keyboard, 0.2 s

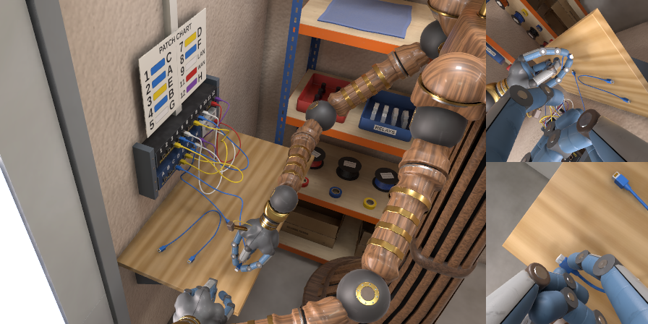R 56 1190 854, -40 90 -18, 46 36 81, 0, tips 0 21 147, 14 0 181, 0 -24 104, -14 1 181. L -22 1062 663, 27 52 81, -16 86 -49, 0, tips 0 -33 116, 20 0 179, 0 8 148, -20 0 179. Base. Camera 1254, 3 66 75, 100 -5 0

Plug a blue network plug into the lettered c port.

R> a1 f15 s3 i1 l1
